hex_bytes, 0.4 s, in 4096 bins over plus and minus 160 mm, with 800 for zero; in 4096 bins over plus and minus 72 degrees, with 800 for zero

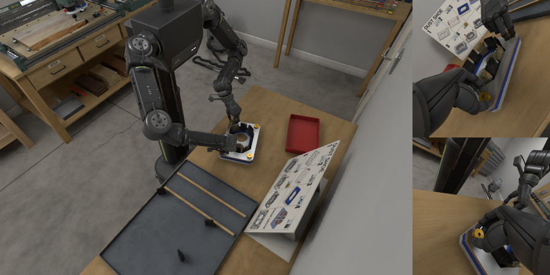R 31 968 710, 1 100 0, -6 0 100, 16, tips 14 24 104, 20 53 105, 5 54 106, -9 35 47, -18 35 43. L 88 968 894, 0 100 -1, -62 1 79, 17, tips 12 -24 104, 20 -53 105, 5 -55 105, -9 -35 47, -18 -35 42. Base. Camera 1873, -4 78 63, 100 5 0

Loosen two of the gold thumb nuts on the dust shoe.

8068017CC7FE80082BF5581D73A84180C86F81C7F788B8358037F38038008008008048047D97FE80082BF427E48D584881679382180677C82F80380D802800800800800800800
